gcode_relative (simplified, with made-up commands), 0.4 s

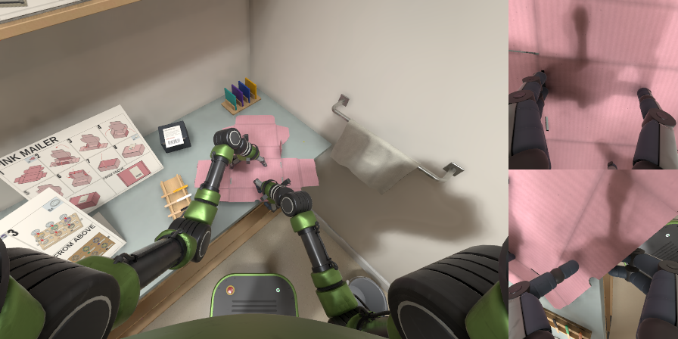R 460 -37 10, 25 21 -94, -72 -61 -33, 39, tips 0 -28 130, 12 29 132, -12 26 130. L 616 27 16, 18 2 -98, 2 -100 -2, 126, tips 0 76 145, 12 -74 147, -12 -75 146. Base. Head 0 58. Camera 98 1 800, 53 0 -85, 0 -100 0

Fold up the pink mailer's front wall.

T1 G91 G1 X21.7 Y-2.4 Z26.3 A-2.9 B3.5 C-0.5 S36.0
T1 M100 (index) 0.0 -2.1 -1.0
T2 G91 G1 X0.4 Y0.0 Z-0.2 A0.3 B-0.1 C-0.2 S118.0
T2 M100 (middle) 0.0 0.9 0.0
